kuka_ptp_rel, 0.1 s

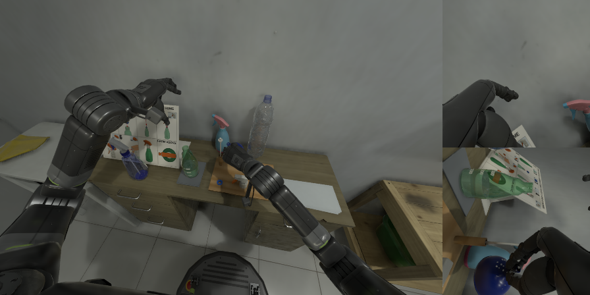R joints 26 17 -44 117 5 -49 -34, 504 10 150, 85 -4 -53, 19 95 23, 3, tips 15 36 124, 23 52 125, 7 56 126, -10 43 56, -22 42 51. L joints 45 45 -16 131 35 -80 34, 506 225 352, 56 -10 -82, -81 14 -57, 96, tips 15 10 124, 23 -99 126, 7 -104 126, -10 -40 66, -21 -39 59. Torso joints 271. Base. Head 7 44. Camera 102 11 610, 68 9 -73, 12 -99 -1

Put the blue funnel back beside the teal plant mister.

R: PTP_REL {A1 0.78, A2 -1.57, A3 2.23, A4 -2.43, A5 1.79, A6 -0.81, A7 2.56}
R: GRIP(0.0)
L: GRIP(96.0)
